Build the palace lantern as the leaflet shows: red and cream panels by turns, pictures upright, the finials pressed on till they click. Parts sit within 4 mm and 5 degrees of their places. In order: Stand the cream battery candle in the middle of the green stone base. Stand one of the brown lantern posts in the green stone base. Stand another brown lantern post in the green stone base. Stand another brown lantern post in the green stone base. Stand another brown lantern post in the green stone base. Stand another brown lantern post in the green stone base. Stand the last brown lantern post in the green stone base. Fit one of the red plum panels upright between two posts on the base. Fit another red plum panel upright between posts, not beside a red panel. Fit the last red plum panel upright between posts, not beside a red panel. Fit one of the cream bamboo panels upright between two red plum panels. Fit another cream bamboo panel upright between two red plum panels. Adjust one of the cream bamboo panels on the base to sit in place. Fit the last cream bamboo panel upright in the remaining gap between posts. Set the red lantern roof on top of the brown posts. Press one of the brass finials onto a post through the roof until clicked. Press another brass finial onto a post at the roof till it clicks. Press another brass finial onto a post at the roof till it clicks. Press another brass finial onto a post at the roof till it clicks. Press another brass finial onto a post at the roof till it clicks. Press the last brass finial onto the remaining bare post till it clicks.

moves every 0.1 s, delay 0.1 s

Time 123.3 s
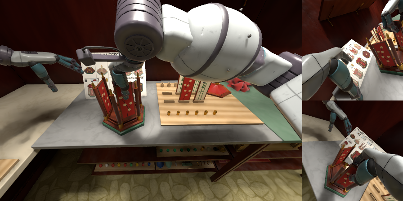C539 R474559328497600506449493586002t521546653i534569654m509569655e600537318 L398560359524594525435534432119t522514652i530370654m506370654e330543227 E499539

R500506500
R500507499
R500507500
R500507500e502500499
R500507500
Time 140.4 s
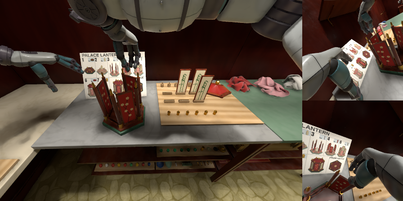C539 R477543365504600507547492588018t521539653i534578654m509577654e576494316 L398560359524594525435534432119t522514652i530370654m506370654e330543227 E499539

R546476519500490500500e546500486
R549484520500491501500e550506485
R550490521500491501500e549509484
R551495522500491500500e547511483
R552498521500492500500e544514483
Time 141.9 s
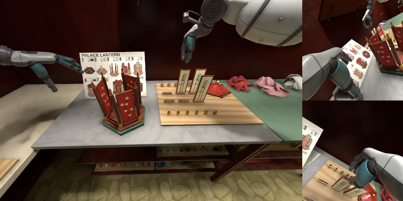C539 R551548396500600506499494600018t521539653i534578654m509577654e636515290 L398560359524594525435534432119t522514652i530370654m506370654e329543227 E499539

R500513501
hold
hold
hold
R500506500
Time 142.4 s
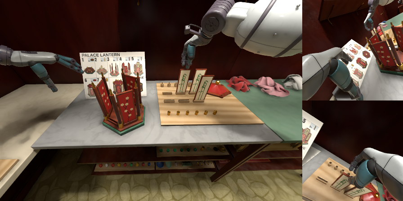C539 R552554396500600507498493600018t521539653i534578654m509577654e638519289 L398560359524594525435534432119t522514652i530370654m506370654e330543227 E499539

R500513500
R500521500e502505499
R500525500
R501527499
R501526500500501501500t500501500i500499500m500499500
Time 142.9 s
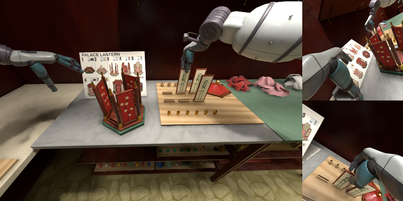C539 R552562396500600507498493600018t521539653i534578654m509577654e639521289 L398560359524594525435534432119t522514652i530370654m506370654e330543227 E499539

R500522500t500504500i500496500m500496500
R499514500
R499507500i500496500m500496500
Rt500503500i500496500m500496500
Ri500496500m500496500
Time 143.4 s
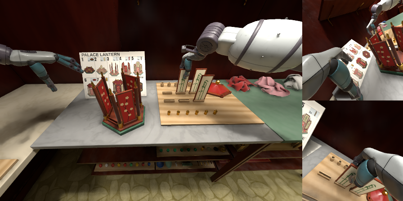C539 R552571396499600507499493600011t521542653i534574654m509574654e640526289 L398559359524594525435534432119t522514652i530370654m506370654e330543227 E499539

Rt500503500i500495500m500496500
Rt500503500i500495500m500496500
R500501500t500499500i500495500m500501500
Rt500502499i499499499m500499499
Rt501507498i499498499m500498499
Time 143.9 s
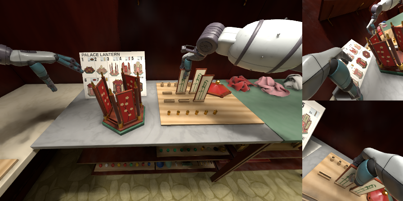C539 R552571396499600507499493600004t521544653i534568655m509569655e640526289 L398560359524594525435534432119t522514652i530370654m506370654e330543227 E499539

Rt501513496i499497498m500495498
hold
R500498500i499495498m499495498
R500490500t501510497e500494499
R500479499e500489499
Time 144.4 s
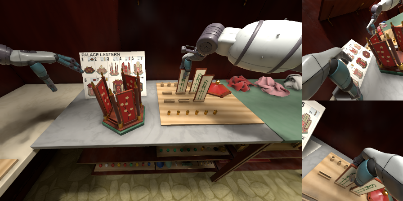C539 R552571396499600507499493600003t521546652i534569654m509569654e640526289 L398560359524594525435534432119t522514652i530370654m506370654e330543227 E499539

R499468498e498486499
R497462495e496483500
R490459486
R483459476500501500500
R478463467500502500500
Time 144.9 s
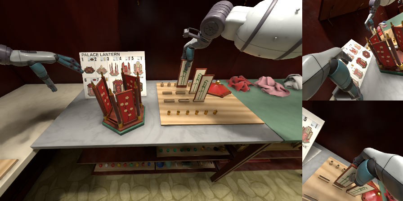C539 R550555393499600507499493600002t521546652i534569654m509569654e639518288 L398560359524594525435534432119t522514652i530370654m506370654e330543227 E499539

R474470461499502499500e494480500
R472477459499502499500e494480500
R471481458499502500500e494482500
R470485457499502500500e492484502
R470486457499502500500e488482504
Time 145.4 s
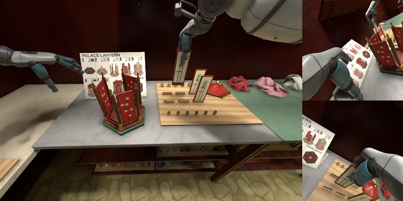C539 R537540373499600508502492600002t521546652i534569654m509569654e637510288 L398560359524594525435534432119t522514652i530370654m506370654e330543227 E499539

R470486456499503499500e487481505
R470488455499503499500e484481507
R469489455499503500500e483480507
R469488456499503500500e479476507
R470487456499503500500e476475507
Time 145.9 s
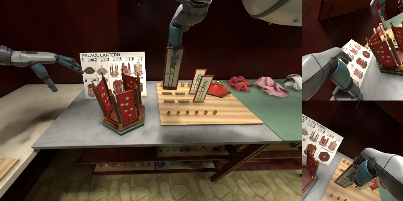C539 R521533349500600508508492599002t521546652i534569654m509569654e630500290 L398560359524594525435534432119t522514652i530370654m506370654e330543227 E499539

R469486456499504500500e473474508
R468486457499504500500e469473509
R467485458498505499500e463469509
R463486461498507499500e456466509
R458488466499508500500e449467509
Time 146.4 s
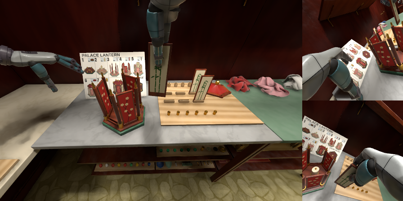C539 R504525326501600507515492599002t521546652i534569654m509569654e615485294 L398560359524594525435534432119t522514652i530370654m506370654e329543227 E499539

R453493472499508500500e442470510
R450498478499509499500e436473511
R448504484499509499500e433478510
R447508488499509500500e434484509
R448513493499509500500e435491508
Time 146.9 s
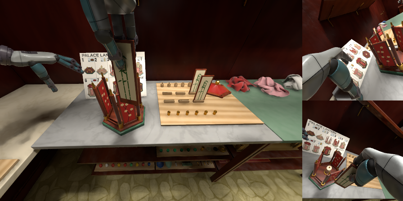C539 R479522312503600506531493595002t521546652i534569654m509569654e583470299 L398560359524594525435534432119t522514652i530370654m506370654e330543227 E499539

R450517498500508500500e437497507
R455524505500508500500e445504508
R462530513500507500500e454510509
R475538522500505501500e470517512
R488542527501503501500
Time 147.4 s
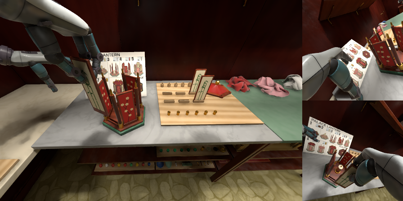C539 R454533313505600505546493589002t521546652i534569654m509569654e551469304 L398560359524594525435534432119t522514652i530370654m506370654e330543227 E499539

R499543525501502501500
R504541520
R504533511
R502524505
R501512501
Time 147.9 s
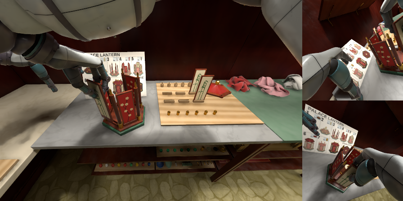C539 R452555323504600505549493587002t521546652i534569654m509569654e547481311 L398560359523594525435534432119t522514652i530370654m506370654e329543226 E499539

hold
hold
Rt501509497i499494498m500494497
hold
R501500503e501498499
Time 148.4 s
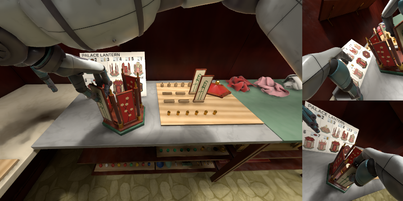C539 R452558324504600506549493587002t521546652i534569654m509569654e547483312 L398560359524594525435534432119t522514652i530370654m506370654e330543227 E499539

R503501506e503498499
R504501508
R504501508
R503500508
R503501507
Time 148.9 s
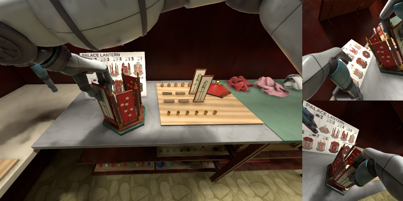C539 R453559327504600506549493587002t521545652i534568654m509568654e549483312 L398560359524594525435534432119t522514652i530370654m506370654e330543227 E499539

R502502504
R500504501
R500506500
R500507500
R500507500
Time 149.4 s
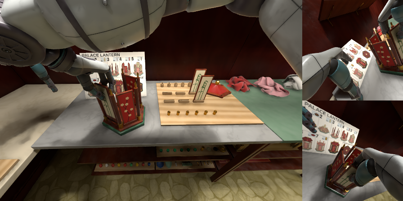C539 R454560329504600506549493587002t521545652i534568654m509568654e550484313 L398560359524594525435534432119t522514652i530370654m506370654e330543227 E499539

R500507500
R500507500
R500506499
R500504499
hold
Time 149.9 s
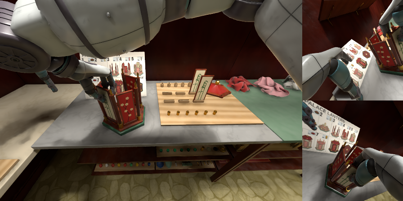C539 R454563329504600506549493587002t521545652i534568654m509568653e549486314 L398560359524594525435534432119t522514652i530370654m506370654e330543227 E499539

hold
R500498500
R500492500
R500487501e501491495
R500487500
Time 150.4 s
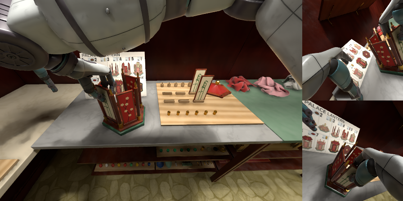C539 R454561329504600506549493587002t521545652i534568654m509568653e550485314 L398560359524594525435534432119t522514652i530370654m506370654e330543227 E499539

R500492499
hold
hold
hold
R500501500500501500500
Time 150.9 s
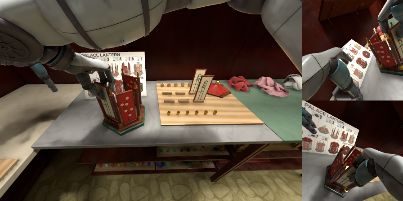C539 R454559329504600506549493587002t521545652i534568654m509568653e550483312 L398560359524594525435534432119t522514652i530370654m506370654e330543227 E499539

R499502500500502500500
R499503500
R500504500
R500506500
R500507500
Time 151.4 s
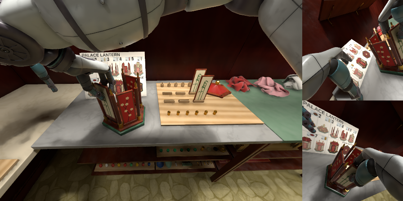C539 R454560329504600506550493586002t521545652i534568654m509568653e549483313 L398560359524594525435534432119t522514652i530370654m506370654e330543227 E499539

R500507500
R500507500
R500507500
R500506500
hold
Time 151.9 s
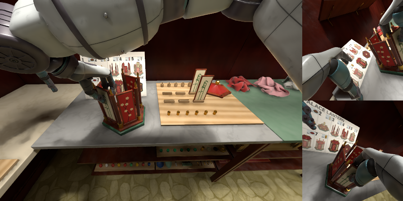C539 R454564329504600505550493586002t521545652i534568654m509568653e548485314 L398560359524594525435534432119t522514652i530370654m506370654e330543227 E499539

R500501499
hold
R500500500
hold
R500504500
R500508500t501508499i499496499m500496499
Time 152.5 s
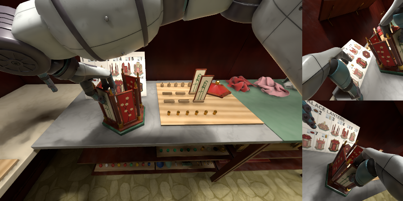C539 R454565329504600506550493586002t521545652i534568654m509568653e548486314 L398560359524594525435534432119t522514652i530370654m506370654e330543227 E499539

R500508500t500503500i500499500m500499500
R501506500t500500499i500501500m500500499
R501503500t500499499m500500499
Rm500501499
Rt500499500i500501500m500501500
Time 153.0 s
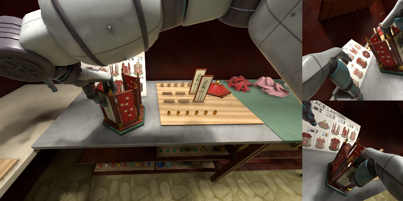C539 R454568329504600506550493586006t521543652i534569654m509569653e548488315 L398560359524594525435534432119t522514652i530370654m506370654e330543227 E499539

R500498500t500499500i500502500m500502500
R500490500t500495500i500506500m500506500e501492496
R500480500t500494501i500507500m500507501e503488494
R500470500t500496501i500506500e505486493
R500466500t500499500e505485492
R501463500e506482490
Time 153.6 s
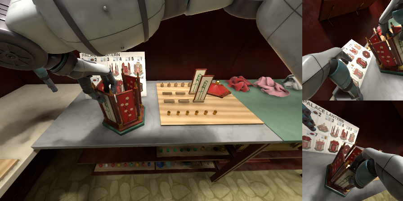C539 R454560329504600506550493586018t521538653i534576654m509576654e549484313 L398560359524594525435534432119t522514652i530370654m506370654e330543227 E499539

R504462501e510483490
R515461505500498500500m500501500e522484490
R527461510500496500500e536486490
R538466514500495500500e547491491
R545474516500494500500e553497491
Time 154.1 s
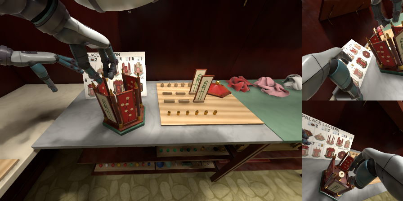C539 R460539331504600506548493588019t521538653i534577654m509578654e559475307 L398560359524594525435534432119t522514652i530370654m506370654e330543227 E499539

R549481518500494500500e557502491
R550485518500494500500e558505489
R550489518500493500500e557509488
R551492518500494500500e556513487
R552495519500494500500e554515485
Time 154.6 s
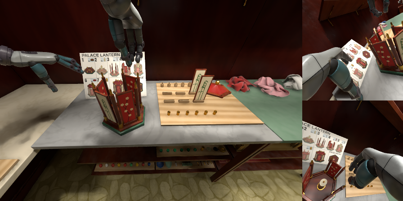C539 R486529340503600506537493593019t521538653i534577654m509578654e589476302 L398560359524594525435534432119t522514652i530370654m506370654e330543227 E499539

R552498519500494500500e552517483
R551500519500494500500e551528487
R551501519500495500500e548537490
R552504521501495500500e546535486
R552505520501494500500e545527478
